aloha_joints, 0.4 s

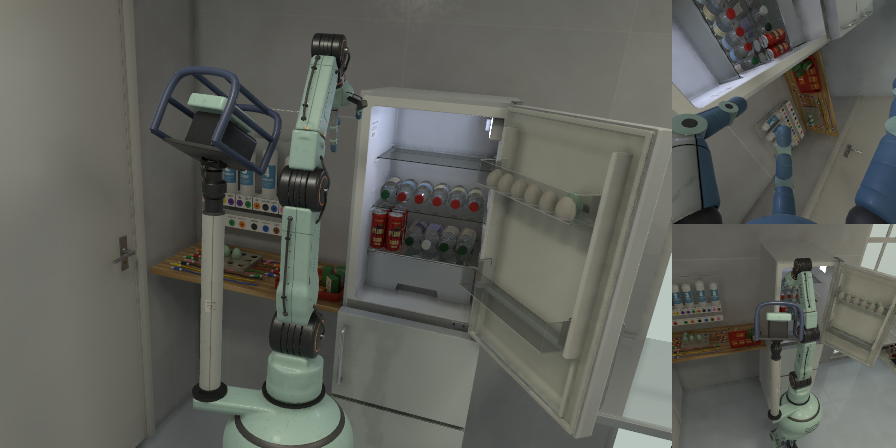R joints 8 -10 39 1 106 -125, 312 -37 763, 66 -9 -75, -31 87 -38, 100, tips 0 -55 147, 97 56 127, -7 4 147. Torso joints 317. Base. Camera -1115 -180 925, 95 9 -31, 12 -99 7
[0.144, -0.178, 0.678, 0.011, 1.842, -2.178, 0.71, 0.000, -0.055, 0.147, 0.097, 0.056, 0.127, -0.007, 0.004, 0.147, 0.317, 0.000, 0.000, 0.000]

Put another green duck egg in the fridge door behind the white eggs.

[0.115, -0.174, 0.675, -0.011, 1.841, -2.165, 0.71, 0.000, -0.055, 0.147, 0.098, 0.056, 0.126, -0.007, 0.004, 0.146, 0.317, 0.015, 0.011, 0.010]
